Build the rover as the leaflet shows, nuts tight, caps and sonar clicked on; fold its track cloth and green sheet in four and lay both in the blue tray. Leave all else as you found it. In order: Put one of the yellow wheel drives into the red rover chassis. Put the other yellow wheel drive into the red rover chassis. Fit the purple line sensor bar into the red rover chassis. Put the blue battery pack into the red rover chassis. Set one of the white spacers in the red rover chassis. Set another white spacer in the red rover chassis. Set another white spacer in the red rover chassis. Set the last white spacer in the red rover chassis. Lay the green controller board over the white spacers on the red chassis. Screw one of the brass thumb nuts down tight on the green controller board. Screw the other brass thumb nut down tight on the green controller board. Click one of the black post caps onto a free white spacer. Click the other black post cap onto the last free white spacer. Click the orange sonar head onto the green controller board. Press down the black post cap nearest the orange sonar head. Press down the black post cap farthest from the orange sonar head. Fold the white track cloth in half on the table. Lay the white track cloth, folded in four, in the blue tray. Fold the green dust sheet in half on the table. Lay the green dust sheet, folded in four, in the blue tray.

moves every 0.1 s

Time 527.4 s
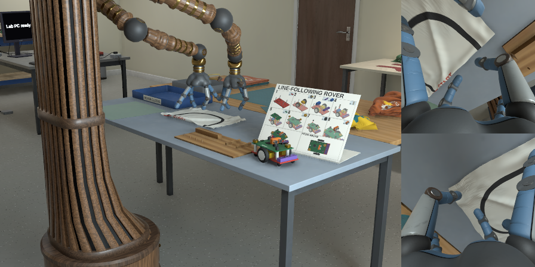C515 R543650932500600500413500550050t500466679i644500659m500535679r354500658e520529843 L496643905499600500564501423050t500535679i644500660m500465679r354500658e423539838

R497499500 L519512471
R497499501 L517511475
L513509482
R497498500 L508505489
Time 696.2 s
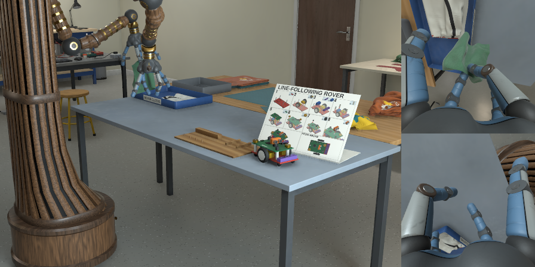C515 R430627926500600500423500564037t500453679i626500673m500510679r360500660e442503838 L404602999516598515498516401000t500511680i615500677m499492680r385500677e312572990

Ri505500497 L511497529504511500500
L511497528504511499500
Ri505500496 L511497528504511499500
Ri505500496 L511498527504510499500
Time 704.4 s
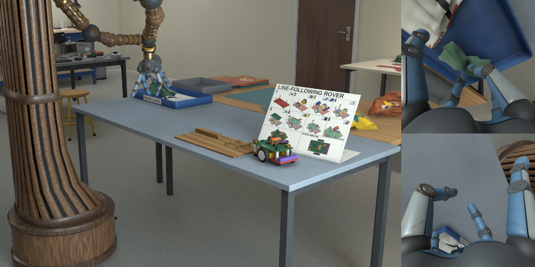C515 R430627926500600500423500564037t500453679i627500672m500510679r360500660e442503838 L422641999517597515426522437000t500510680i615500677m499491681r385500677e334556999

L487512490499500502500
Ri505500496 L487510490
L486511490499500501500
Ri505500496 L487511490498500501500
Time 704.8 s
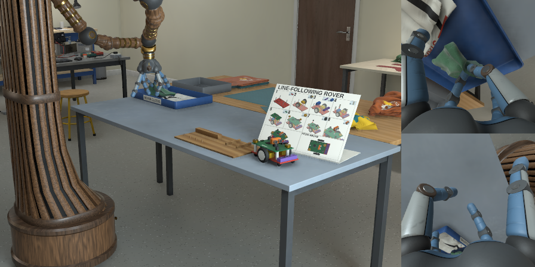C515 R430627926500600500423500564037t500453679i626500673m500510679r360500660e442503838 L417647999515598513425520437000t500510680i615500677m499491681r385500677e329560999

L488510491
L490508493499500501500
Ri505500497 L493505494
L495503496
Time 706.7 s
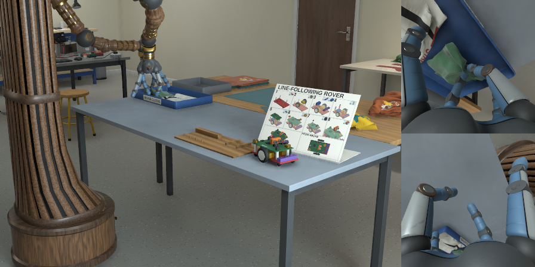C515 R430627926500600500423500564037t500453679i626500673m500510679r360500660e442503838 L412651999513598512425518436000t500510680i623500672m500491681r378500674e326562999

Li510500494r491500494
Ri505500496 Li510500493r491500494
Ri505500496 Li509500494r491500494
Ri505500496 Li508500494r491500493
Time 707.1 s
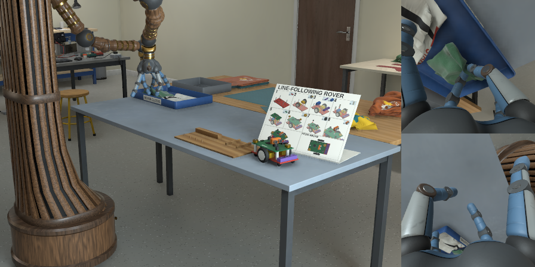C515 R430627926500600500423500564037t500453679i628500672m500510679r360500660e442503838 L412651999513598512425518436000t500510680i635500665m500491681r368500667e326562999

Ri505500496 Li507500495r491500493
hold
hold
Ri505500496 L498501499i501500499
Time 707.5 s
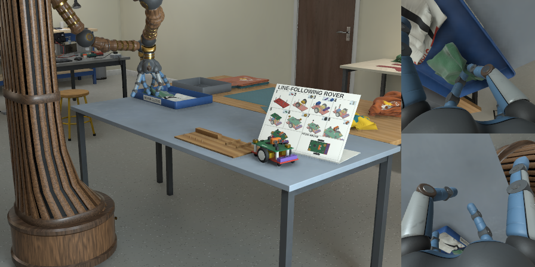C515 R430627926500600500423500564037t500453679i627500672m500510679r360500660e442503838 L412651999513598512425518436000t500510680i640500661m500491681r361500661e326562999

L497503499
Ri505500496 L496505498
L496506498
L496507497
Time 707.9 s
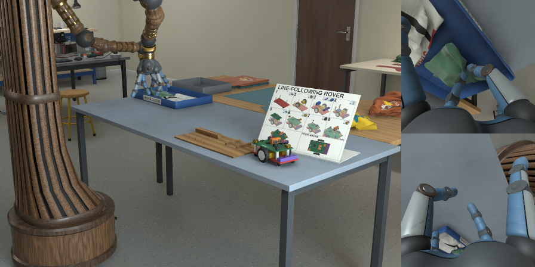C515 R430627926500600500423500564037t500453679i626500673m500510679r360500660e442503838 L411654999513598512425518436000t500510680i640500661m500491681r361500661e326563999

Ri505500497 L495508497
L495508497
Ri505500496 L495508497
Ri505500496 L495508497
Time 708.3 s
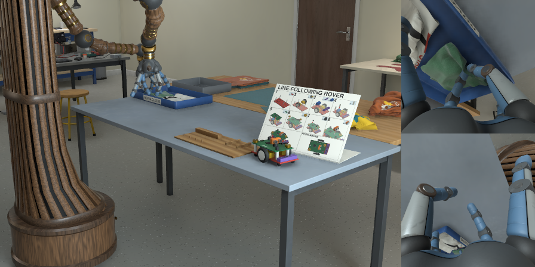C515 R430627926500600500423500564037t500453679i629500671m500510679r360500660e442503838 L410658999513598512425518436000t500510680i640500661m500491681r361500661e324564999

Ri505500496 L496507498
Ri505500496 L497505498
L497503498
hold
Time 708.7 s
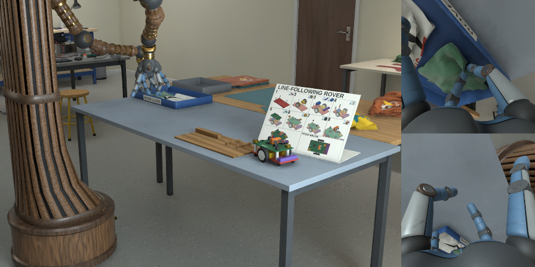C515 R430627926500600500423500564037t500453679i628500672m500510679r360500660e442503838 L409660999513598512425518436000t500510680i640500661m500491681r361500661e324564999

Ri505500496
hold
Ri505500496
hold
hold
Ri505500496
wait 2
Ri505500497
Lt500496496m500510494
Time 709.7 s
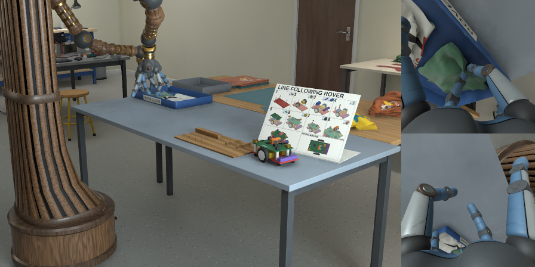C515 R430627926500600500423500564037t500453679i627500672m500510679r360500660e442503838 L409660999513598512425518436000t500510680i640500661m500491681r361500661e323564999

Ri505500496 Lt500508500m500494501
Ri505500496
Ri505500496 Lt500508500m500494501
Ri505500496 Lt500509500m500494501
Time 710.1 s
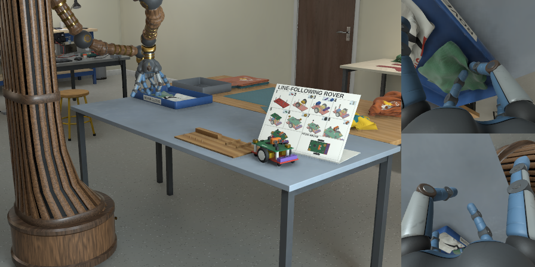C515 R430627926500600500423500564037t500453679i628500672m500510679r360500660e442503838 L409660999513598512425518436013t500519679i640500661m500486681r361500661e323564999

Lt500509500m500494501
Lt500507500m500494501
Ri505500496 Lt500508499m500494500
L498500500t500509499m500494501
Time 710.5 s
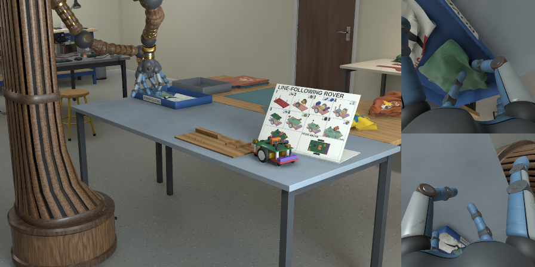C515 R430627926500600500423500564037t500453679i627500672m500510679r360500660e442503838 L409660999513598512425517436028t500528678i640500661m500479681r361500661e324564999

Ri505500496 Lt500508498m500494500
Lt500504499m500496499
Lt500497501m500499499
Ri505500496 Lt500493503m500502498
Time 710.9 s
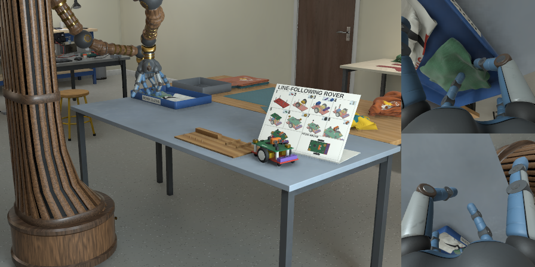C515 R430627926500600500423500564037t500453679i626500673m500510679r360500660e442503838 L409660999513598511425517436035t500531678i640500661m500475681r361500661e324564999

hold
L498497499
Ri505500497 L497496499t500500499
L497494498
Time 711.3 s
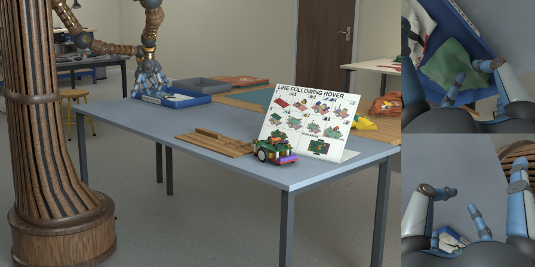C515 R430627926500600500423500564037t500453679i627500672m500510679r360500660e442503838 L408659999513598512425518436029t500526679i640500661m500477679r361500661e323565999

Ri505500497 L497492498t500501500
Ri505500496 L497490499
Ri505500496 L497489499
L498487499
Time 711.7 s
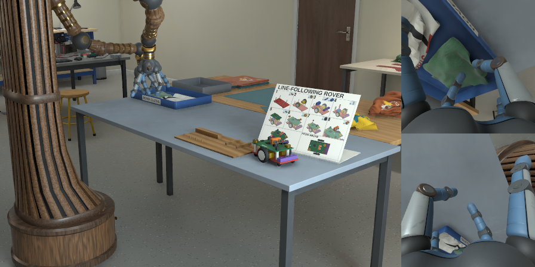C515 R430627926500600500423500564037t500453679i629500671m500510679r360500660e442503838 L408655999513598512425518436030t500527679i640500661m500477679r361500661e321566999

Ri505500496 L499486500
L499485501e505497498
L500484501
Ri505500496 L501483501
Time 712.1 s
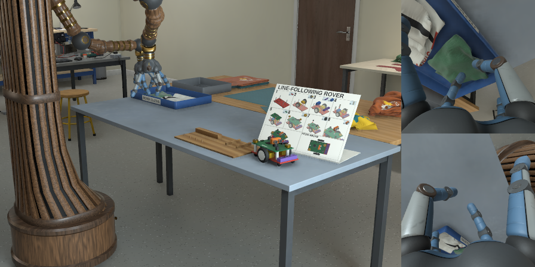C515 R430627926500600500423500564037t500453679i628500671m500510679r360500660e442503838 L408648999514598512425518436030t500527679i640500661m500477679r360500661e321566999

L501481504
Ri505500496 L502479505
L503478506
Ri505500496 L503479506
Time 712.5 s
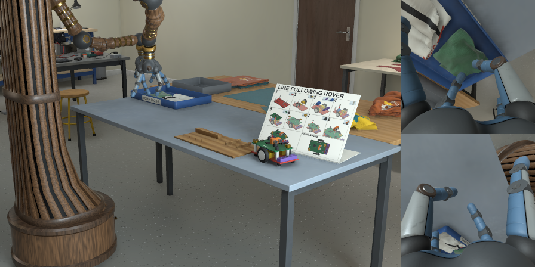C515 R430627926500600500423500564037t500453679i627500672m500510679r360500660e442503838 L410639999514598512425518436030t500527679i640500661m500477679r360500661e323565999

L503481505
Ri505500496 L502485504
L501488503
Ri505500496 L500494502
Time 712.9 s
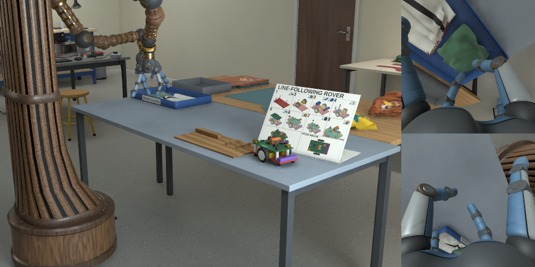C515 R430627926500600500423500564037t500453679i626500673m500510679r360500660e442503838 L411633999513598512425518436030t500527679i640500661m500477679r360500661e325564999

hold
hold
Ri505500497
hold
Ri505500496
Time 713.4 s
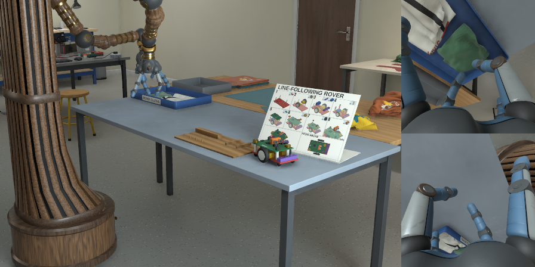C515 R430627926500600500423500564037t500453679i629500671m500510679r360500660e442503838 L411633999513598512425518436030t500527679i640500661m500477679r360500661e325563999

Ri505500496
Ri505500496
Ri505500496
L499499500500501500500
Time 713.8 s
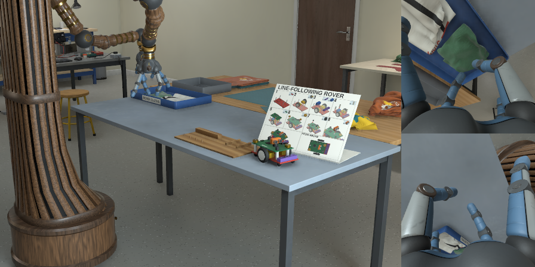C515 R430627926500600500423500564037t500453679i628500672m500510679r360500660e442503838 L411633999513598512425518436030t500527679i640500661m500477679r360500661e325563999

L499498501500503500500
Ri505500496 L499498503501505501500
L500498504502509501500
Ri505500496 L501497505502512501500
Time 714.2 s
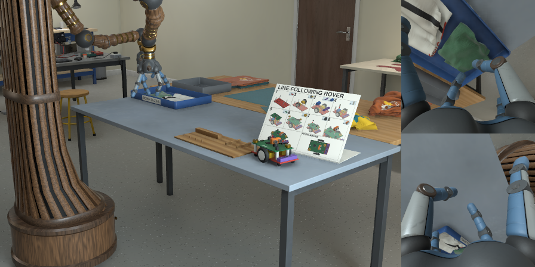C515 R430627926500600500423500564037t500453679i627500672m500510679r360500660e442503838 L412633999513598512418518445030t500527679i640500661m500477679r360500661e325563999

L500497506502514501500
L501497507502515501500
Ri505500496 L501497506502516502500
L501496507503516502500
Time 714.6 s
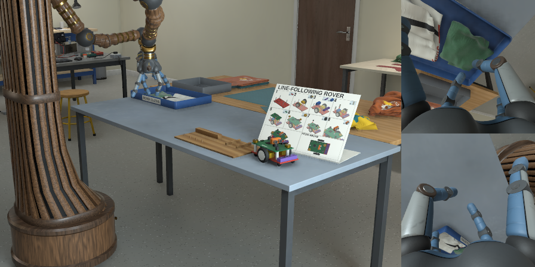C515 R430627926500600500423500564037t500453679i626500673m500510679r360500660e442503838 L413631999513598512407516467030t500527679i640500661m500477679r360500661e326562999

L502496507503516501500
Ri505500497 L501497506502515501500
L501498506502515501500
Ri505500496 L501499506502516502500
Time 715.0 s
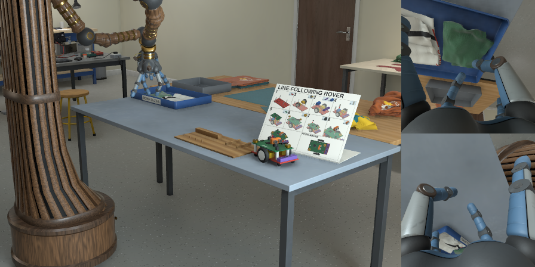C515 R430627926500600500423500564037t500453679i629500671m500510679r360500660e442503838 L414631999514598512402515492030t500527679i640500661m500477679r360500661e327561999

Ri505500496 L501498507503516502500
Ri505500496 L502498507503515501500
Ri505500496 L502499506502515501500
L501499506502515501500
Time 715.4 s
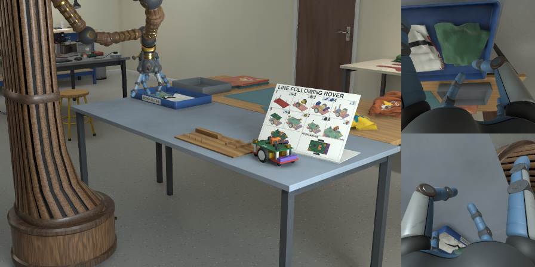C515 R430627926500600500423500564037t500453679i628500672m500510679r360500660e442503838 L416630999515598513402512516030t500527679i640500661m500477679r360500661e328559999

L501499506503515501500
Ri505500496 L501499506503515502500
L501499506503515502500
Ri505500496 L502499506503515501500
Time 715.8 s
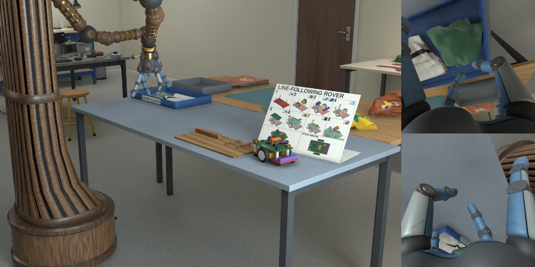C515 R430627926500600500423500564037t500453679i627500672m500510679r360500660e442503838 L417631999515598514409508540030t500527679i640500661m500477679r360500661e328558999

L502499506502515501500
L501499506502515502500
Ri505500496 L501499505503515502500
L501499505503514501500
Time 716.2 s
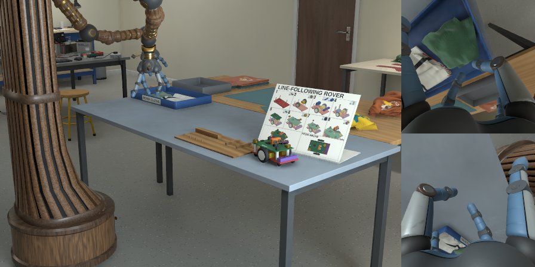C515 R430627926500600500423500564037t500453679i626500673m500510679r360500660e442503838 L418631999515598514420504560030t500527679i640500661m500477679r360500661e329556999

L502498506502513501500
Ri505500497 L502499505502512501500
L500499503502509501500
Ri505500497 L499499502501506501500
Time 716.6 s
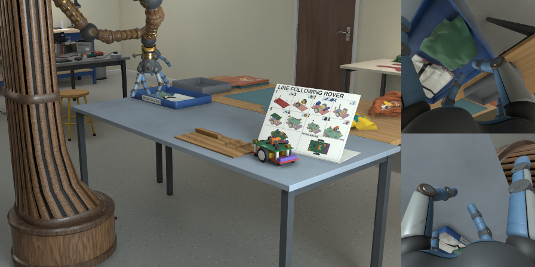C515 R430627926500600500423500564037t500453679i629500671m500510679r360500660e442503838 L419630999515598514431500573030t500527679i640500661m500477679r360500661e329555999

Ri505500496 L499499502500503500500
Ri505500496 L499499501500501499500
hold
Ri505500496 L498499499
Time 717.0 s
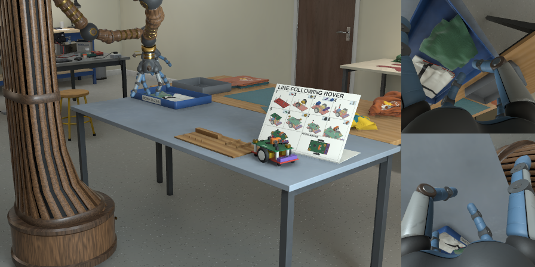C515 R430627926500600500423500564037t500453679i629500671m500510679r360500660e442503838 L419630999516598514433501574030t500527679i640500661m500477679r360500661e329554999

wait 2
Ri505500496
hold
Ri505500496
hold
Rt500512500i520500484m500511501r494500497 Lt500499500i506500497m500497500r494500497
R498498500t500511500i519500485m500526501 L496497498500498500500t500505500m500491500
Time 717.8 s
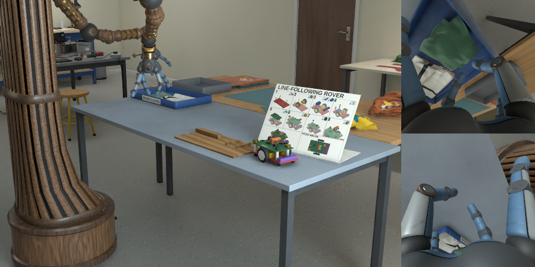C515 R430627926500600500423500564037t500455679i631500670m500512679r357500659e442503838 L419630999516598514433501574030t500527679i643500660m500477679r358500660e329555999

R498497500t500503500i517500486m500530501 L493495496499495500500t500511500m500486500
R498496500501500499500t500491500m500528500 L489493494499492499500t500515500m500483500
R498494500t500485500i505500496m500523500 L486490493499490498500t500517500m500482500e495509488
R498493500501500499500t500483500m500520500 L483488490498489498500t500517500m500481500
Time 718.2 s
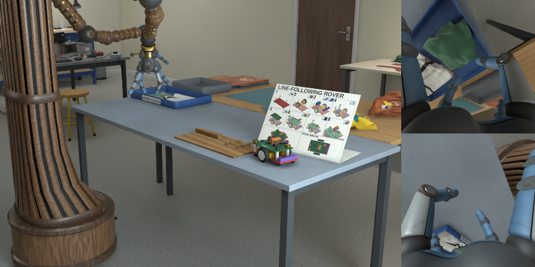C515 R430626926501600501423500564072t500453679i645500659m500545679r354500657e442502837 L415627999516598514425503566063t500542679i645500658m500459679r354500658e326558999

R498492500t500483500i501500499m500519500 L482488489497487498500t500517500m500481500
R499492500501500499500t500483500m500519500 L481488489497486498500t500517500m500481500
R499493501t500483499m500519499 L481488489498487499500t500517500m500482500
R498493501501500499500t500483499m500519499 L480489488498487499500t500517500m500482500
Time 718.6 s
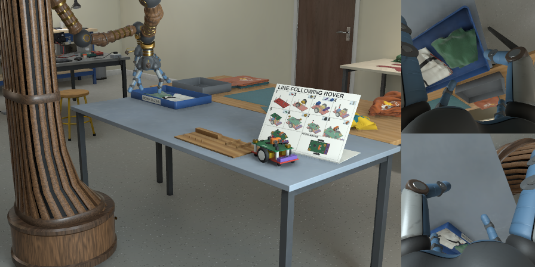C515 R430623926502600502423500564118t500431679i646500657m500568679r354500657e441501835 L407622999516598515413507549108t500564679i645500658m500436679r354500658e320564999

R498492500501500498500t500483500m500518500 L480490488497486498500t500518500m500482500
R498492500t500483500m500518500 L480490488497486498500t500518499m500481499
R498493500501500499500t500481500m500518500 L480490488497487499500t500517499m500481499
R498493500501500499500t500484500m500518499 L480491487497487499500t500516500m500482500
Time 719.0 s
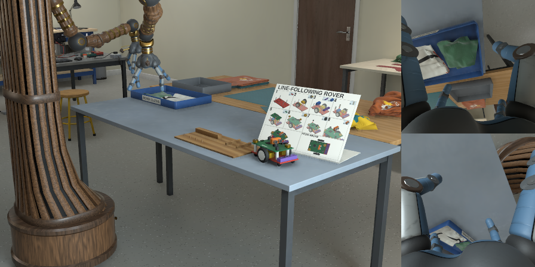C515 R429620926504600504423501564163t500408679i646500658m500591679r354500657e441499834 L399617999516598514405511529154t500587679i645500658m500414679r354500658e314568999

R499493500t500486500m500518499 L480492487497487498500t500514501m500482500
R499492500501500499500t500490501m500513500 L479492487497486498500t500517500m500483500
R498492500m500507500 L478493487497486498500
R497493500501500499500t500495499 L479493486498486498500
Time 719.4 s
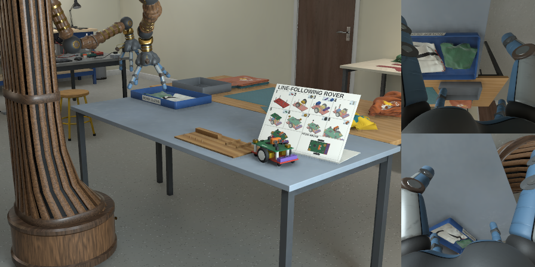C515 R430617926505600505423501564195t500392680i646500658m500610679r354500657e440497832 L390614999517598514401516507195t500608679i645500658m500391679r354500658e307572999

R498493500501500498500t500498499 L479494486497486498500t500502500
R499492500 L479494486497486498500
R499492500501500499500 L478494486497486497500
R498493500501500499500 L478494486497485497500
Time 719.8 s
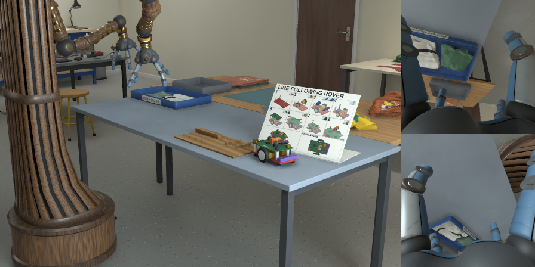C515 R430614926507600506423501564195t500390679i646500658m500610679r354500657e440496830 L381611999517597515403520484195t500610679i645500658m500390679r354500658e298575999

R498493500 L478494485497485497500
R498492500501500499500 L477494485497486498500
R498492500501500498500 L477495485497486498500
R498493500 L477495485498486497500
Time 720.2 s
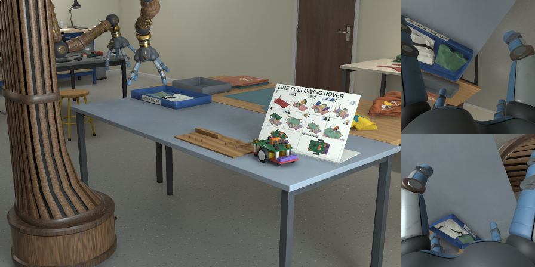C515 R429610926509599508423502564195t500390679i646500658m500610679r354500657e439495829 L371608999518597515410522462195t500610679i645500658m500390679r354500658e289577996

R499493501501500499500 L476495485498486497500
R499492501501500499500 L476495484497486497500
R498492500501500499500 L477496484497485497500
R498493500501500499500 L477496484497485498500
